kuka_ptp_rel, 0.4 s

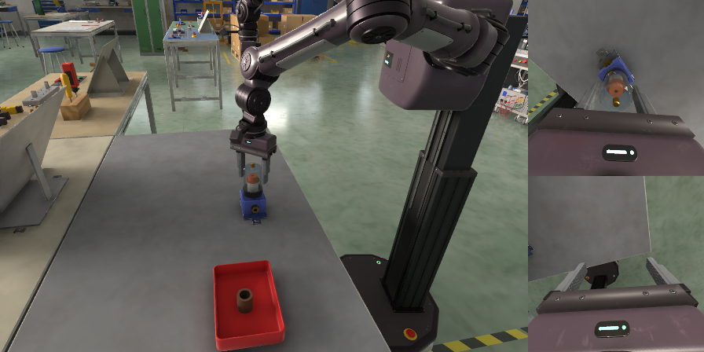R joints -56 143 55 83 -81 28 130, 553 -269 1125, 0 0 -100, 0 -100 0, 110. L joints 109 30 -129 90 -61 16 -152, 530 188 969, 0 0 -100, 86 -51 0, 60. Torso joints 805. Camera 523 923 1400, -3 -86 -51, -100 2 2

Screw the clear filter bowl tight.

L: PTP_REL {A1 -5.08, A2 2.55, A3 8.14, A4 -1.39, A5 -6.10, A6 -4.33, A7 47.57}
